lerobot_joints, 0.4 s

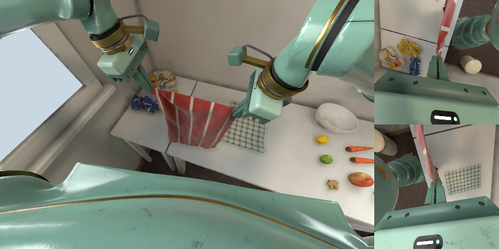R joints 82 36 -63 138 134 -129 65, 322 -101 409, 18 16 -97, 97 -19 15, 2. L joints 102 53 -81 129 133 -103 8, 364 161 429, 11 -22 -97, -98 16 -14, 2. Torso joints 420. Base. Head 8 60. Camera 106 10 685, 50 7 -87, 14 -99 0
{"right_j1.pos": 82.3, "right_j2.pos": 35.8, "right_j3.pos": -62.7, "right_j4.pos": 137.6, "right_j5.pos": 133.6, "right_j6.pos": -129.4, "right_j7.pos": 64.8, "right_grip.pos": 2, "left_j1.pos": 101.8, "left_j2.pos": 53.5, "left_j3.pos": -81.0, "left_j4.pos": 128.6, "left_j5.pos": 132.8, "left_j6.pos": -102.9, "left_j7.pos": 8.2, "left_grip.pos": 2, "t1.pos": 420.0, "forward.pos": 0.0, "left.pos": 0.0, "turn_left.pos": 0.0, "pan.pos": 8.0, "tilt.pos": 59.9}

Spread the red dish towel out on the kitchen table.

{"right_j1.pos": 77.5, "right_j2.pos": 36.6, "right_j3.pos": -63.4, "right_j4.pos": 137.6, "right_j5.pos": 130.4, "right_j6.pos": -131.1, "right_j7.pos": 63.5, "right_grip.pos": 0, "left_j1.pos": 98.3, "left_j2.pos": 53.0, "left_j3.pos": -82.5, "left_j4.pos": 128.4, "left_j5.pos": 128.3, "left_j6.pos": -102.2, "left_j7.pos": 7.4, "left_grip.pos": 0, "t1.pos": 420.9, "forward.pos": 0.0, "left.pos": 0.0, "turn_left.pos": 0.0, "pan.pos": 8.0, "tilt.pos": 59.9}
